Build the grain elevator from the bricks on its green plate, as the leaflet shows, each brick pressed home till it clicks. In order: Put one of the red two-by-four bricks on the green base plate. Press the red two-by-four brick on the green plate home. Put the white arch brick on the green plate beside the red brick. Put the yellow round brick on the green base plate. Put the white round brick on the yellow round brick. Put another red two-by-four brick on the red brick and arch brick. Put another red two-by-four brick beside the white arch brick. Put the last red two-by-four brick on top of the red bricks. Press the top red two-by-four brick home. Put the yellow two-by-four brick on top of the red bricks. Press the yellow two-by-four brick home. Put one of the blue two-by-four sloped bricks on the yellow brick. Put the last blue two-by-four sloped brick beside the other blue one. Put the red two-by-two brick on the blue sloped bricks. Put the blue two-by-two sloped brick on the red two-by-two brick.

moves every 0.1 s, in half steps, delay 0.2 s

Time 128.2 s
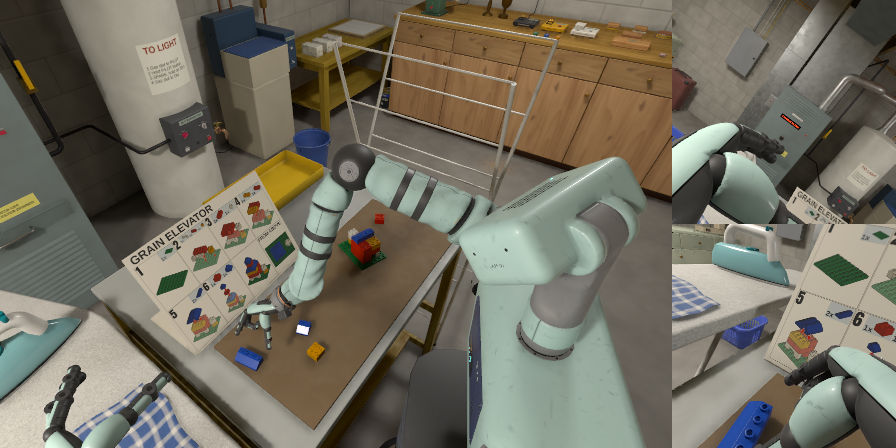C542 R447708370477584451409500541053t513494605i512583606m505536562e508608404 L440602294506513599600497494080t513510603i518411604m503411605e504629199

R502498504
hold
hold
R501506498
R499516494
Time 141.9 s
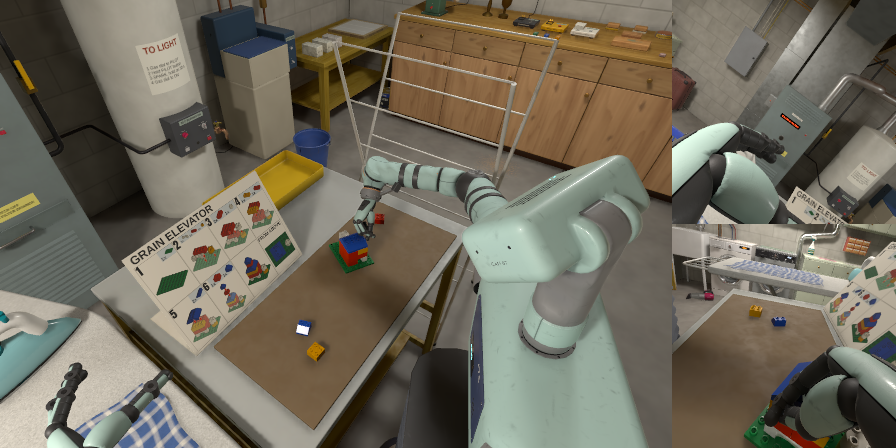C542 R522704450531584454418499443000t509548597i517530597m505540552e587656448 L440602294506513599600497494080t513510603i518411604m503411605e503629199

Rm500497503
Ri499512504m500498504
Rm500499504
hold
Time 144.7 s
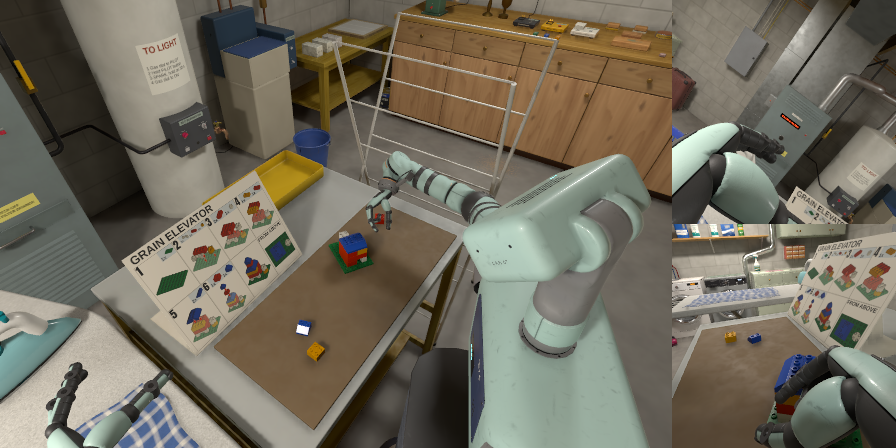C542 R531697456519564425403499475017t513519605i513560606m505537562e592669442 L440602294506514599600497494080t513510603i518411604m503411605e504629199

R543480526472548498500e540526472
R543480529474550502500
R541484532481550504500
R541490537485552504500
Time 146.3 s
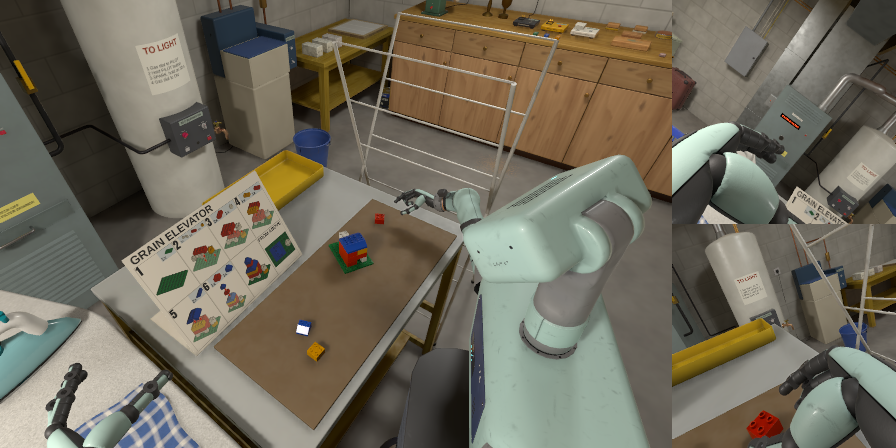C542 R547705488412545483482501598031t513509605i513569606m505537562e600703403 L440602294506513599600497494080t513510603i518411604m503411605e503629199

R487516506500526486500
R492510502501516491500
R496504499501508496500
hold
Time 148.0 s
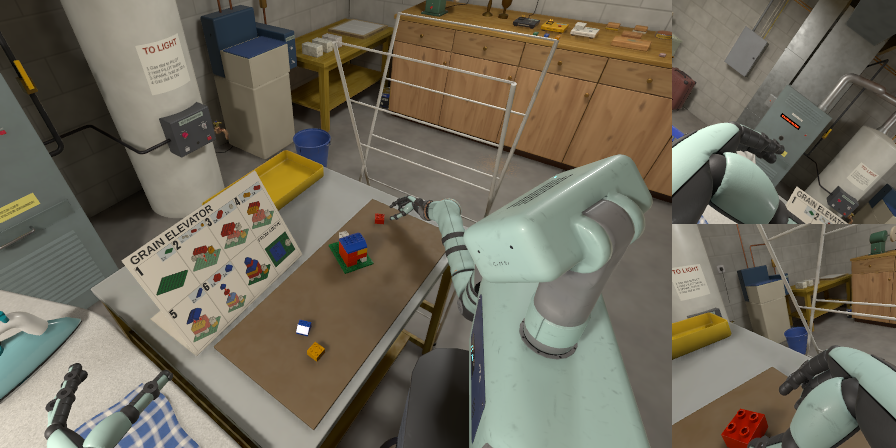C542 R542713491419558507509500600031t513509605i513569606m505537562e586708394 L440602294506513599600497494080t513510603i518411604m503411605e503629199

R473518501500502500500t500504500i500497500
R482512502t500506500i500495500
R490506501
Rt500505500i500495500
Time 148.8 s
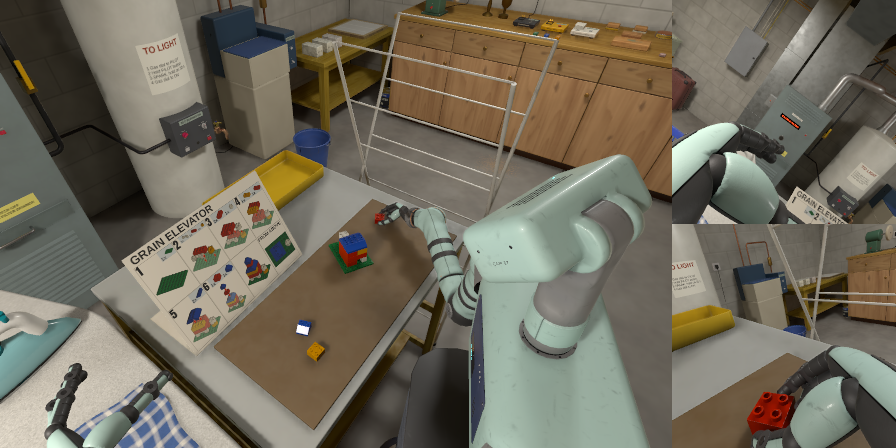C542 R533719491419558510512500599021t513516605i513562606m505537562e579709392 L440602294506513599600497494080t513510603i518411604m503411605e504629199

Rt500502499i500496499
Rt501507498i501491497m500500498
Rt501513497i502487496m500500497
R501492498t501514497i502487496
R501480498t501515497m500500497
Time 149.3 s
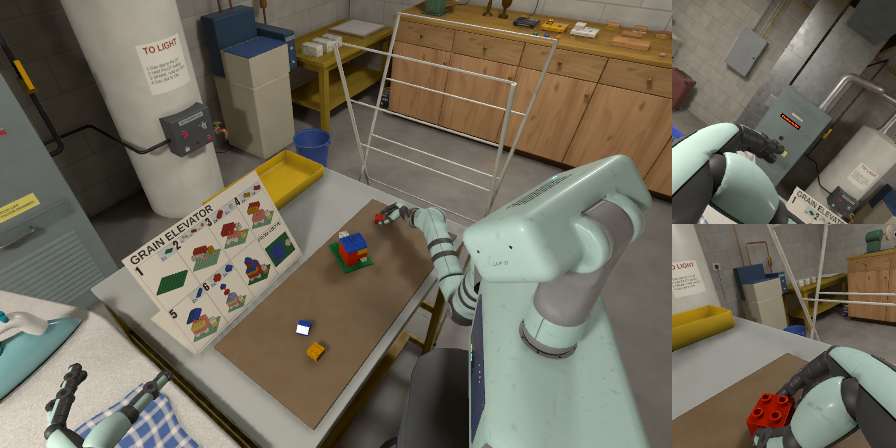C542 R533719491419558510512500599017t513517604i513558605m505537562e579709392 L440602294506513599600497494080t513510603i518411604m503411605e503629199

R499462494500496500500t501514497i501488497m500500497
R496444485500486500500e507498514
R488438471500480500500m500500497
R479442452500476500500
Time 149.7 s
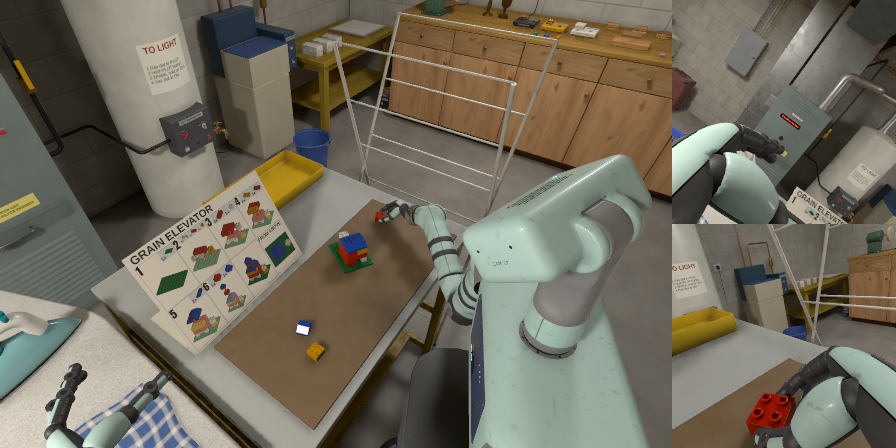C542 R533715490419558509511500599016t513518604i513557605m505537558e580709393 L440602294506513599600497494080t513510603i518411604m503411605e503629199

R473448439500474500500
R472454433501472503500m500500498
R470460430499472502500
R469464431500474500500e529498500
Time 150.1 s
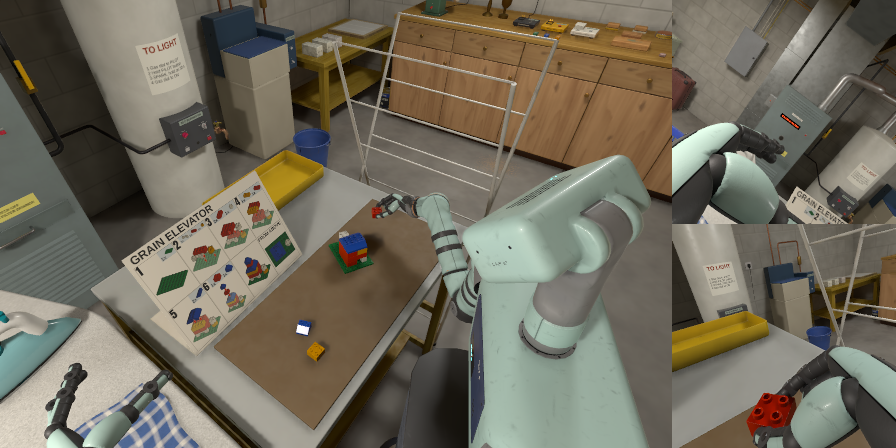C542 R529703480419559495494500600016t513518604i513558605m505537555e583709394 L440602294506513599600497494080t513510603i518411604m503411605e503629199

R466468432499474502500m500501498e549492509
R466472432499472502500e556486513
R470482437499474502500e533490508
R472494448499480502500
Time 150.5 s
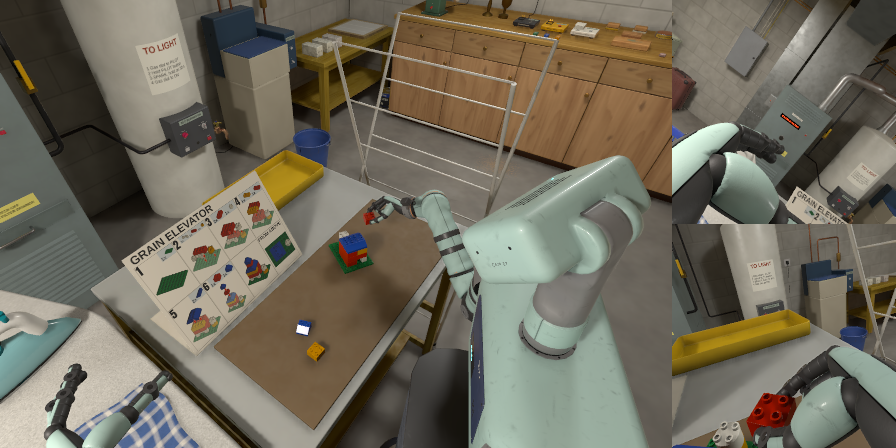C542 R521696464421558480475500597016t513519604i513558605m505537554e591708394 L440602294506513599600497494080t513510603i518411604m503411605e503629199

R478504464499486502500
R486508481500492500500e507500500
R494506494e511498502
R499502497499498502500e506498502
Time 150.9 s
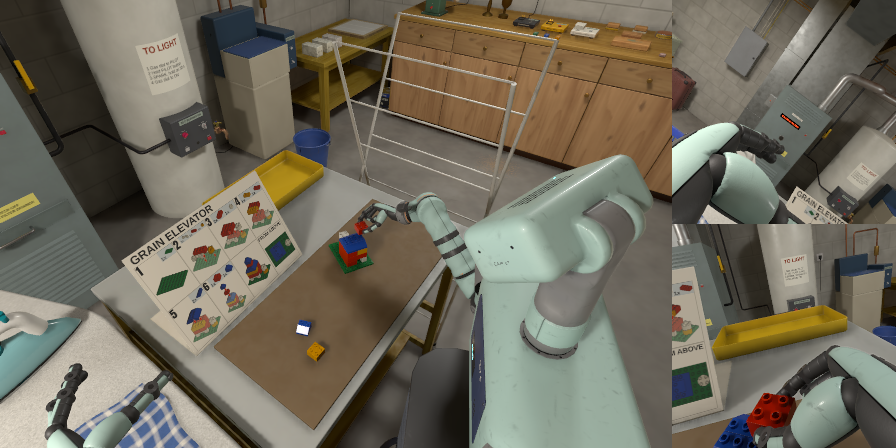C542 R515694453425558469461500592016t513519604i513558605m505538552e594707394 L440602294506513599600498494080t513510603i518411604m503411605e503629199

hold
hold
hold
R492500494
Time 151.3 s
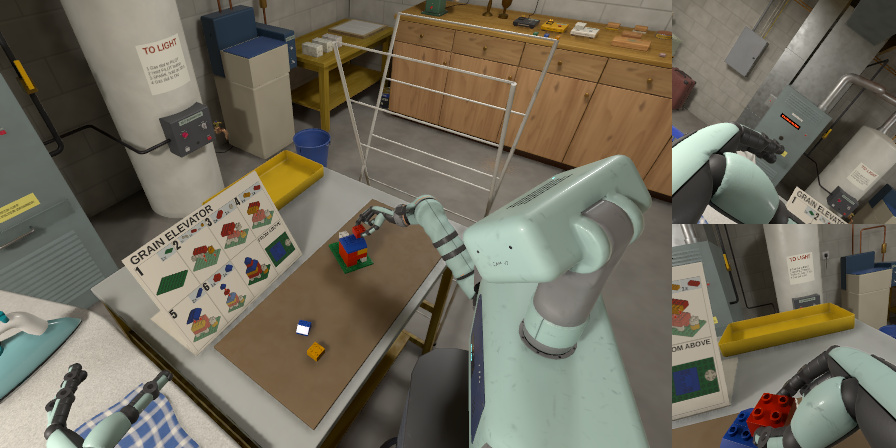C542 R514695451426558466459500591016t513519604i513558605m505538552e596707394 L440602294506513599600497494080t513510603i518411604m503411605e503629199

R481502489500502500500e496502499
R482502491e503498502
R490502493e506498502
R494502494e503500499
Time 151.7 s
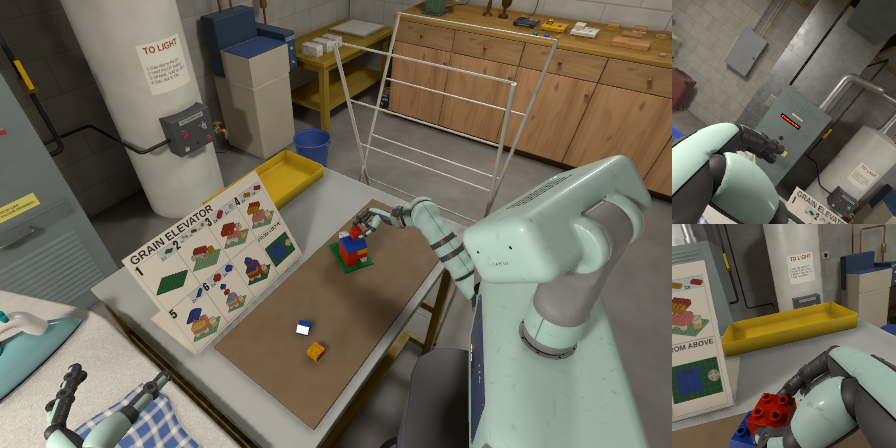C542 R511696450425558467460500591016t513519604i513558605m505538552e595707394 L440602294506513599600497494080t513510603i518411604m503411605e503629199

R498504496
R500506500
R502506501
R503506499
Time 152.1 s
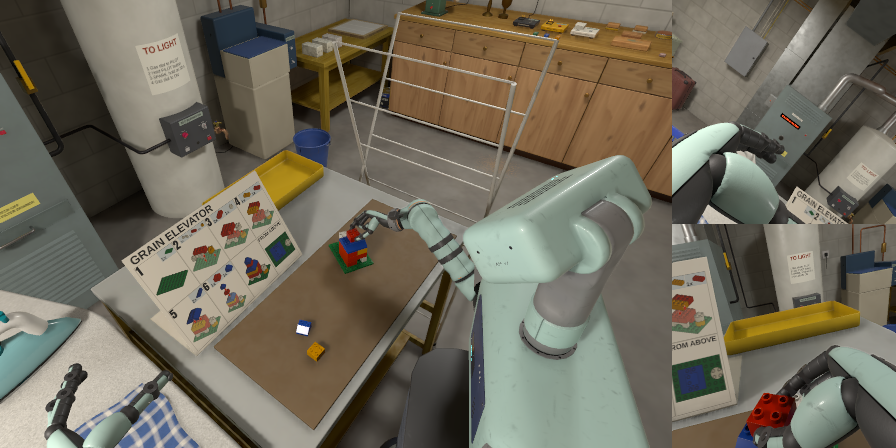C542 R509697449425558467460500591016t513519604i513558605m505538552e596707394 L440602294506513599600497494080t513510603i518411604m503411605e503629199

R503506499
hold
hold
hold
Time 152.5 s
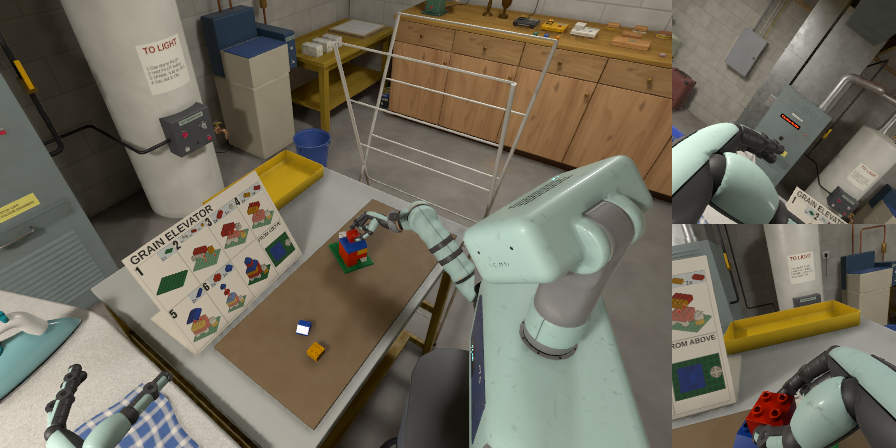C542 R509698449425557467460500591016t514519604i513558605m505538552e596707393 L440602294506513599600498494080t513510603i518411604m503411605e503629199

Rt498513497i501487496
Rt499517496i502483495m500500501
R502504501t500528490i504472488
R502508501t502536484i506464482e512496503
R502512501t502537483i506464481e518494505
R502516501i505464481e516496501
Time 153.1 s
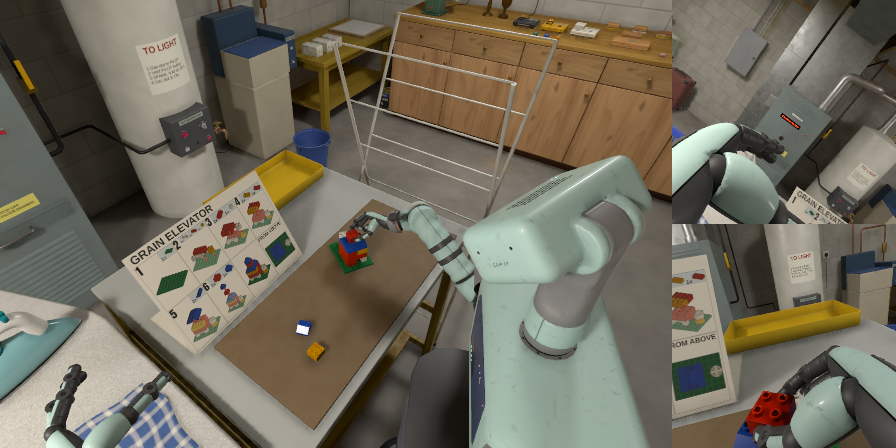C542 R509699449425557467460500591016t514519604i513558605m505538553e596707393 L440602294506513599600497494080t513510603i518411604m503411605e503629199

R502516501
R503518502m500500499
R503520502t502536483
Rt500528489i503471487
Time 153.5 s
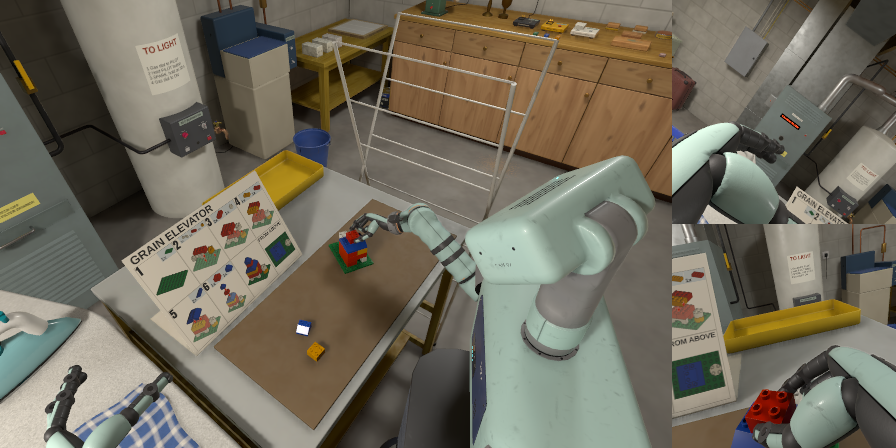C542 R509700448425557467460500591014t515521604i514558605m505538553e599706394 L440602294506513599600498494080t513510603i518411604m503411605e503629199

R501512503t499510498i501489498m500500501
R499508502t498499500i499500500m500500501
R499502502t498499500i499501500
R500496500t498499500i499502500
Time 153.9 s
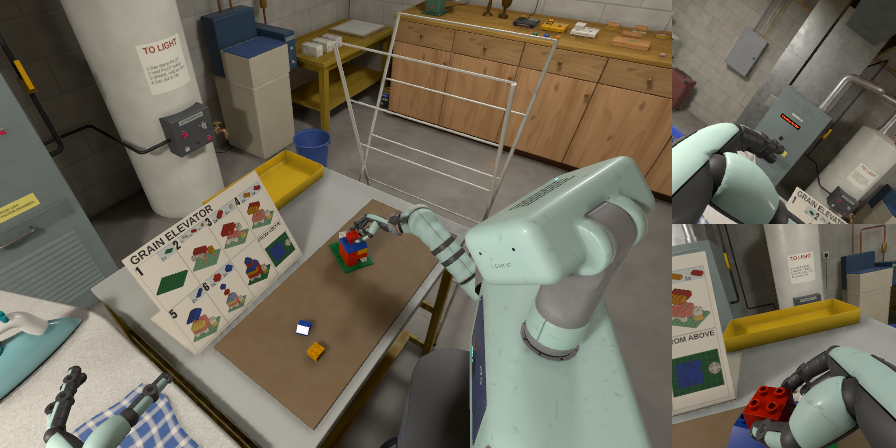C542 R510701449425557467459499591015t518520604i515558605m505538553e600706394 L440602294506513599600497494080t513510603i518411604m503411605e503630199

R502486501t499499500i500502500
R503480499t499494500i500506500m500500501
R503484499t498493500i500506500m500499504
Rt497495500i499504500m500498506
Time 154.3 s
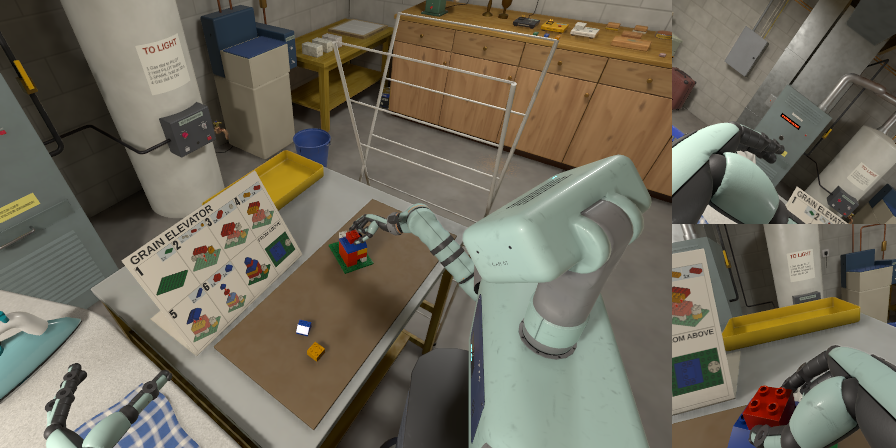C542 R509700449425558467460500591019t516517604i514560606m505538553e599706394 L440602294506513599600497494080t513510603i518411604m503411605e503629199

Rt498499500m500499506
Rt498501500m500500505
R503496499
R503486499m500500502
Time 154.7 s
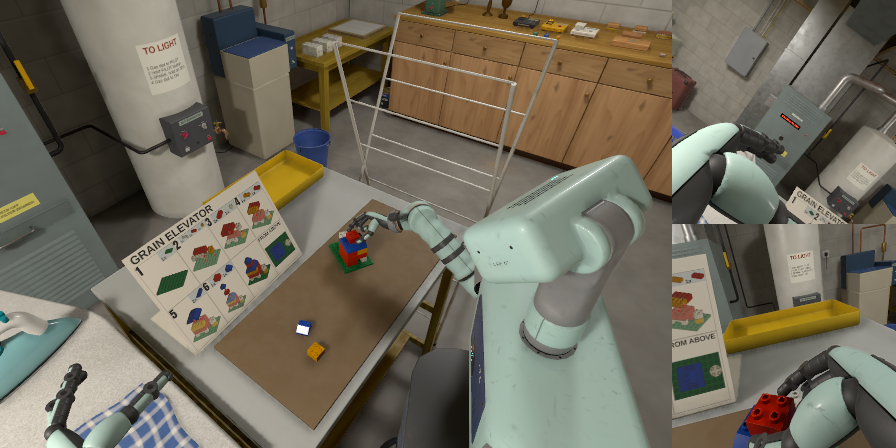C542 R509699449425558467460500591027t514511604i513566606m505536559e600706395 L440602294506513599600497494080t513510603i518411604m503411605e503629199

R499476497
R491468484500492500500
R482468469501484498500t500498500i500503500
R472484452501476498500t500497500e491496518
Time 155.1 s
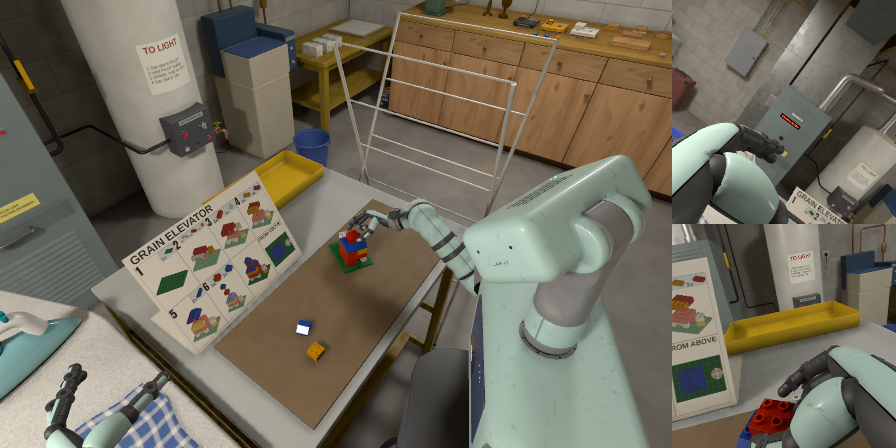C542 R509696448425558467460500591026t513513604i513566606m505537562e600705397 L440602294506513599600497494080t513510603i518411604m503411605e503629199

R464502442501470498500e483502508
R460514437501468498500
R461518436501468498500
R461520436501468498500
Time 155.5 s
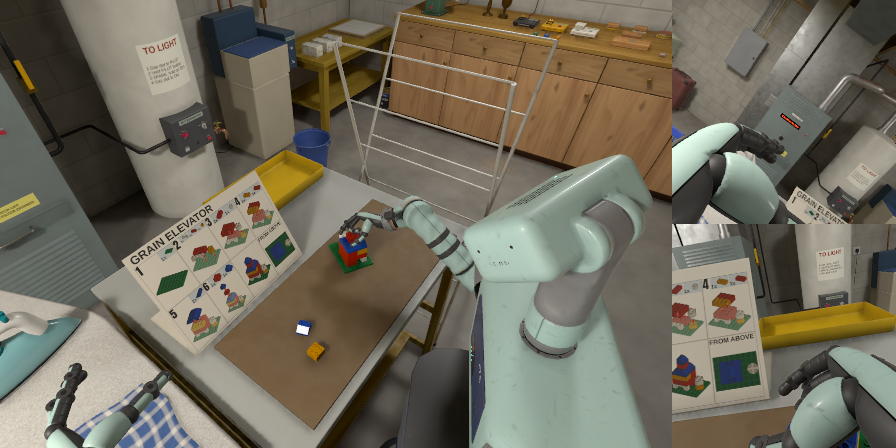C542 R503693438433559455445500583029t513511604i513568606m505537562e598704401 L440602294506513599600497494080t513510603i518411604m503411605e503629199

R462522438501468498500
R462522438502470501500e468506501
R462522438502470501500e465508498
R463524437501468498500e465504503
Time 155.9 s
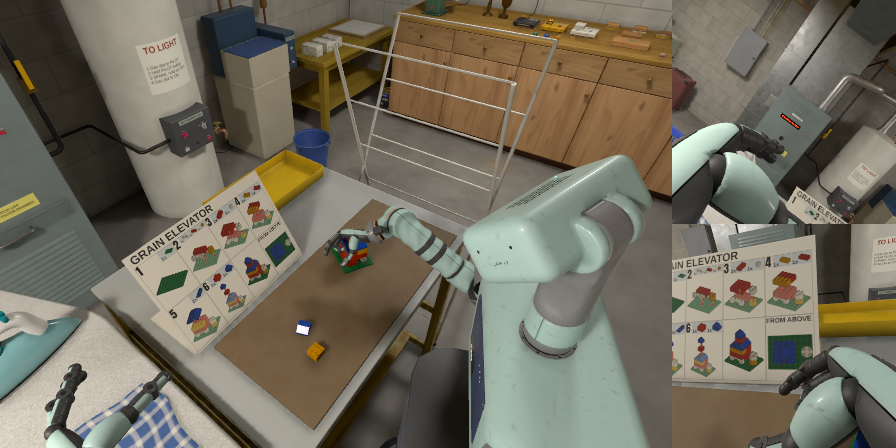C542 R494698423447561441426500567030t513510604i513568606m505537562e594705402 L440602294506513599600497494080t513510603i518411604m503411605e503629199

R463522437501468498500e462502503
R463522440503470499500
R466524443503472499500
R473520451501476498500
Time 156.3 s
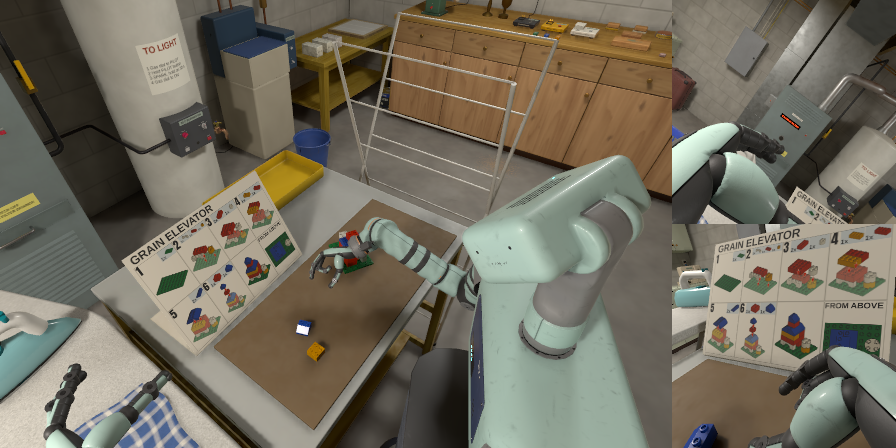C542 R486704409463562431412500548030t513510604i513568606m505537562e586706402 L440602294506513599600497494080t513510603i518411604m503411605e504629199

R479516460501480498500
R486512474500486500500
R494506487
R499500494500498500500
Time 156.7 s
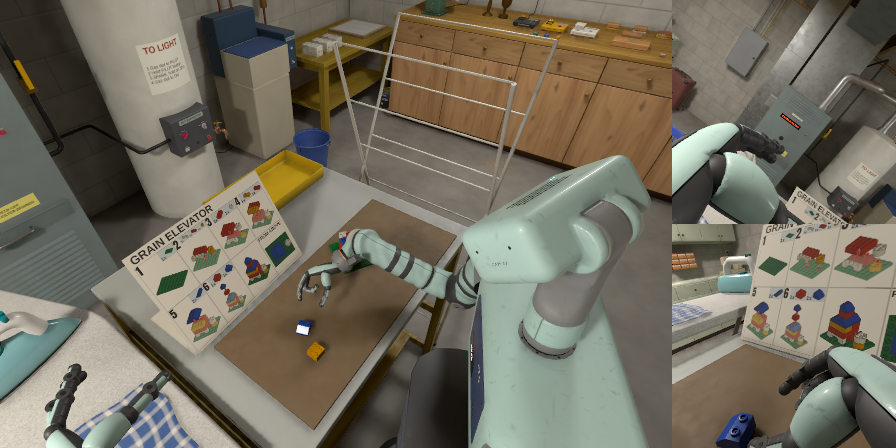C542 R480709398476563426405500532030t513510604i513568606m505537562e578706403 L440602294506513599600497494080t513510603i518411604m503411605e504629199

hold
hold
hold
hold
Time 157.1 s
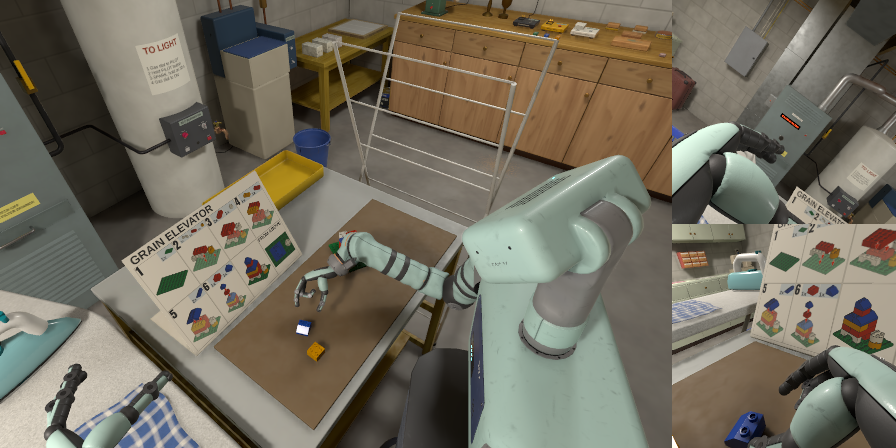C542 R478711395479563425404500527030t513510604i513568606m505537562e577706403 L440602294506513599600497494080t513510603i518411604m503411605e504629199

hold
R503496502
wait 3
R502504494e494504487
R499512487
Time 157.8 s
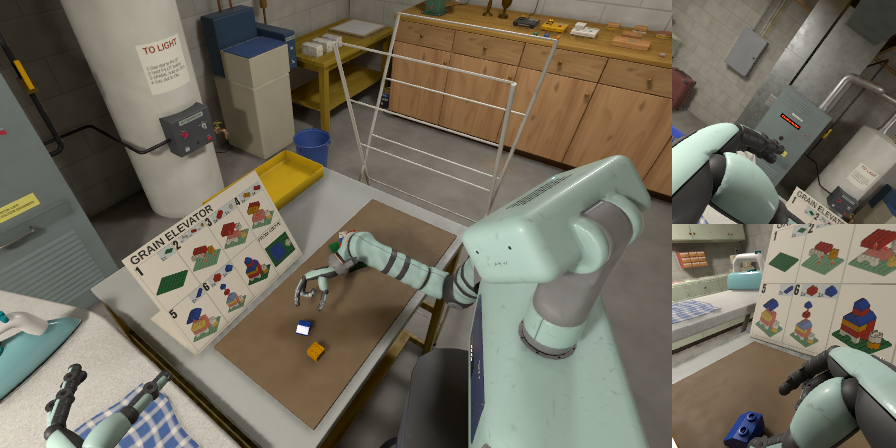C542 R478711396479563425404500527030t513510604i513568606m505537562e577706403 L440602294506513599600497494080t513510603i518411604m503411605e504629199

R496522478502498501500
R494528470
R493528471
R493522474t500504500i500497500
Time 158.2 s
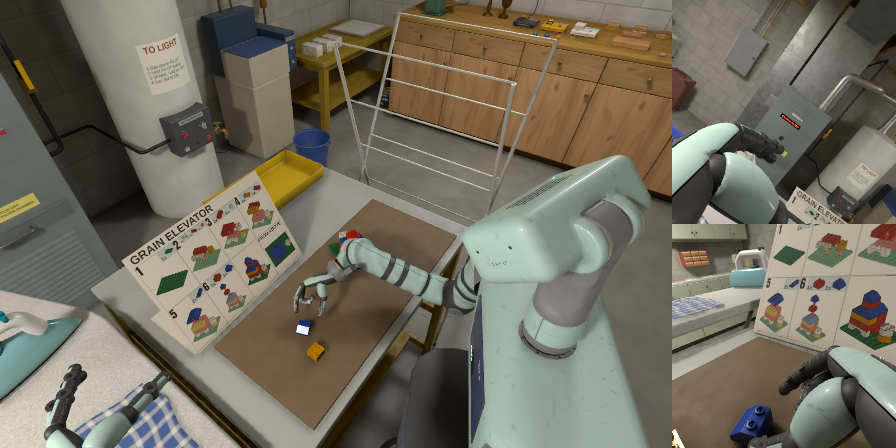C542 R477715392480563425403500526030t513510604i513568606m505537562e577707399 L440602294506513599600497494080t513510603i518411604m503411605e504629199

R498514482t500506500i500495500
R499506490
R501500496t500505500i500495500
Rt500504500i500495500
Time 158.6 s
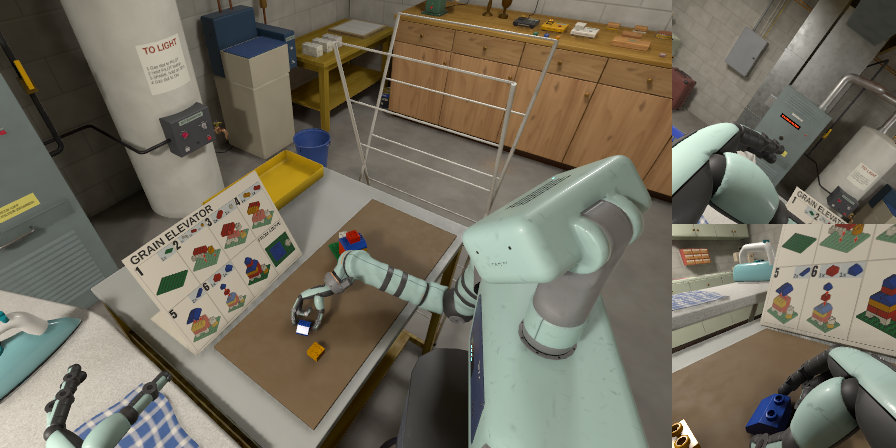C542 R476719387480563425403500526025t513513604i513565606m505537562e576709395 L440602294506513599600497494080t513510603i518411604m503411605e504629199

Rt500504500i500494500
Rt500504500i500494500
Rt500504500i500494500
Rt500503500i500496499
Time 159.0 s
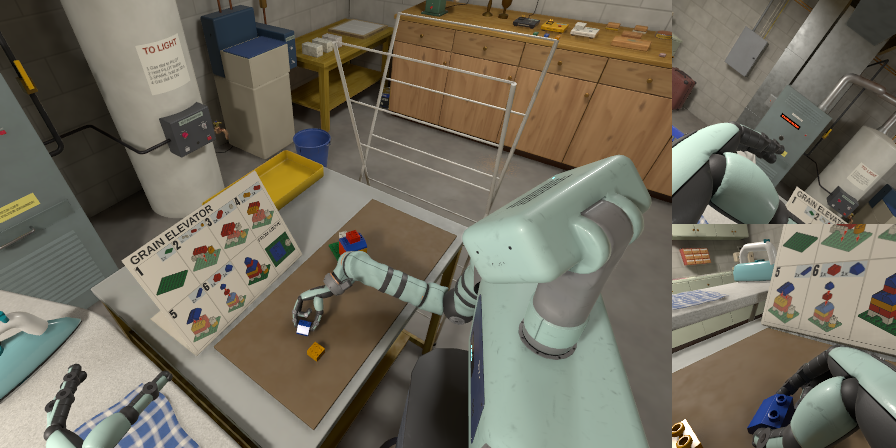C542 R476720387480563425403500526018t513518604i513560606m505537562e576709394 L440602294506513599600497494080t513510603i518411604m503411605e504629199

R502496501t501508498i501491497m500500498
R502484501t501513497i502486496m500500497
R502468501500504500500
R503454507500520500500t501515497i501487497m500500497
R501440513500538500500m500500497e515504488
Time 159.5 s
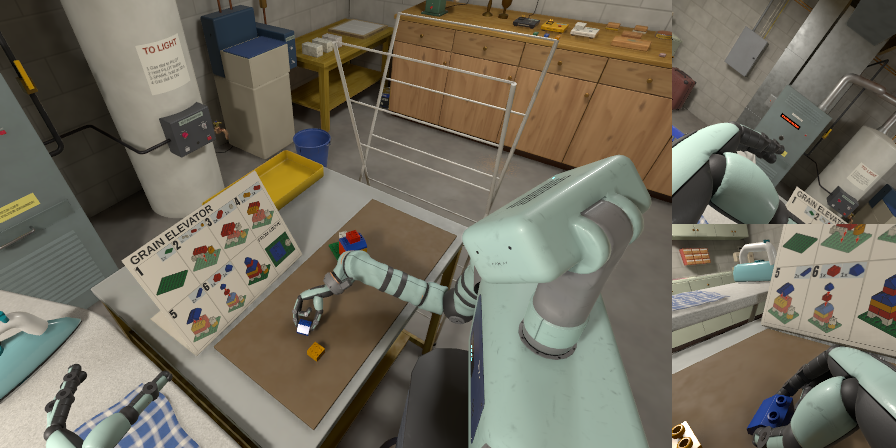C542 R476718387480563425403500526016t513518604i513558605m505537560e576709395 L440602294506513599600497494080t513510603i518411604m503411605e504629199

R500434522500550500500e513502494
R497434529499554502500e504502493
R496436538499554502500i502486496m500500497e494500501
R497440544500554500500e486498507
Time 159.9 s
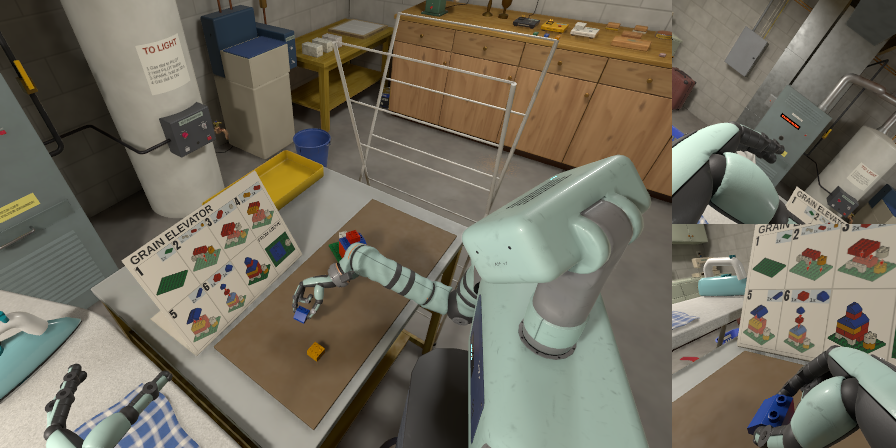C542 R475707390462564433413500550015t513519605i512558605m505537557e579709394 L440602294506513599600497494080t513510603i518411604m503411605e504629199

R498446549500556500500e478498504
R503450553499556502500e471500497
R510452554500556500500m500501499e467498499
R513456557500556500500e463496502
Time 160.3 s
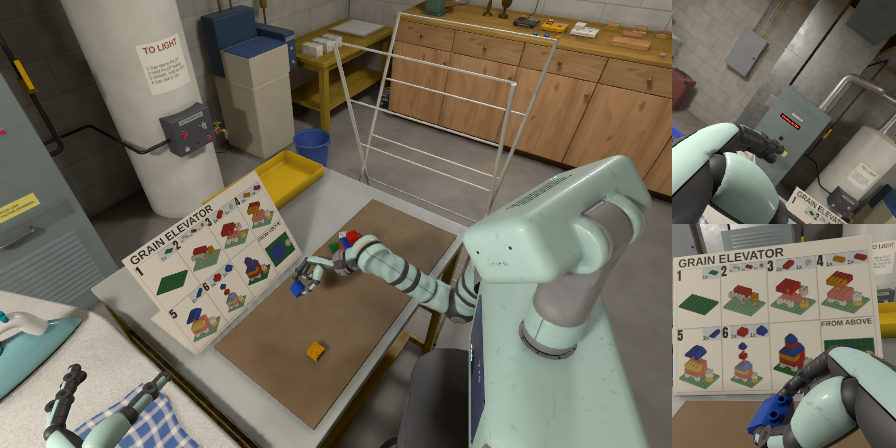C542 R473694400437564455442500581015t513519605i512558605m505537554e576709394 L440602294506513599600497494080t513510603i518411604m503411605e504629199

R519462558500556500500e462496499
R526468558501556498500e464496500
R533472558501556498500e467494502
R540476555500554500500e469494499
